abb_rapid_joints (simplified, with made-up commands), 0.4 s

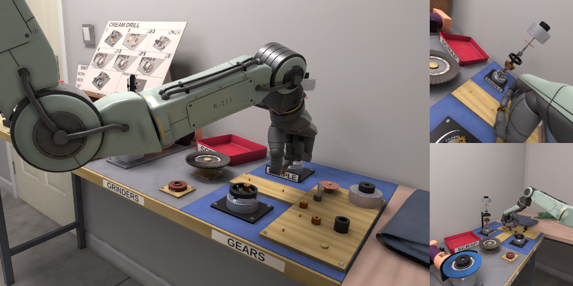R joints 33 16 93 18 -76 -29, 613 -252 55, 1 -1 -100, 100 -5 1, 3, tips 23 39 129, 25 71 130, 8 52 81, -13 50 71. Torso joints 746. Base. Camera -44 -458 324, 83 48 -30, 51 -86 5
MoveAbsJ [32.9,16.2,92.6,17.9,-75.9,-29.2], v10, fine, tool0;
g_MoveTo 3.3;
Set_thumb [22.5,39.4,128.5];
Set_index [24.6,71.3,130.4];
Set_middle [8.2,52.4,80.8];
Set_ring [-13.4,49.7,71.4];
Set_torso [745.5];
Set_base [0.0,0.0,0.0];

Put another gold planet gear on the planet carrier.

MoveAbsJ [32.8,5.6,107.1,18.9,-80.7,-29.6], v300, fine, tool0;
g_MoveTo 0.0;
Set_thumb [23.0,42.0,127.7];
Set_index [25.0,68.8,129.4];
Set_middle [8.2,53.1,80.0];
Set_ring [-13.4,50.5,71.4];
